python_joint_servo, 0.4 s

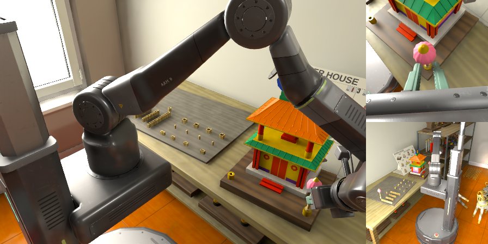R joints 68 63 61 35 79 -132, 333 -476 106, 41 49 -77, 77 -64 0, 22. Torso joints 416. Base. Camera -261 -605 651, 61 61 -52, 70 -72 -2
arm.servo_j([1.181, 1.102, 1.070, 0.609, 1.377, -2.299])
arm.gripper.move(0.022)
torso.move(0.416)
base.move(0.000, 0.000, 0.000)

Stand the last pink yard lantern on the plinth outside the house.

arm.servo_j([1.199, 0.970, 1.067, 0.586, 1.504, -2.245])
arm.gripper.move(0.028)
